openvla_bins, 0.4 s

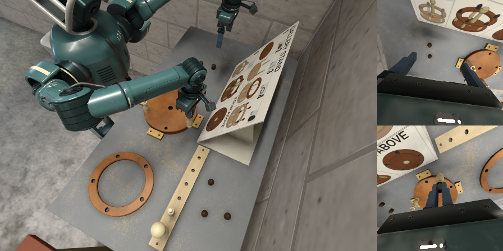R 6 -44 748, -3 50 87, -58 69 -42, 10. L 152 -379 874, -3 49 87, -44 78 -45, 110. Base. Camera 820, 2 -49 -87

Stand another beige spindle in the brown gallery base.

136 82 164 128 128 128 0 128 128 128 128 128 128 255 128 128 128
